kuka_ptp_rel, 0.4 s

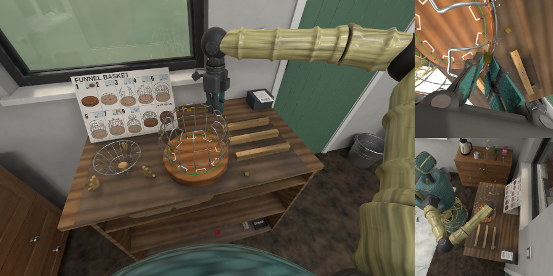R joints 115 42 74 108 -72 -88 15, 688 -135 1061, -3 -3 -100, 74 -67 0, 14. Torso joints 607. Base. Head -9 44. Camera 131 -14 1459, 71 -11 -70, -16 -99 0

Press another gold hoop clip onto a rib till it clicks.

PTP_REL {A1 -0.10, A2 -0.27, A3 -0.31, A4 -0.23, A5 0.10, A6 -0.20, A7 -0.04}
GRIP(29.3)
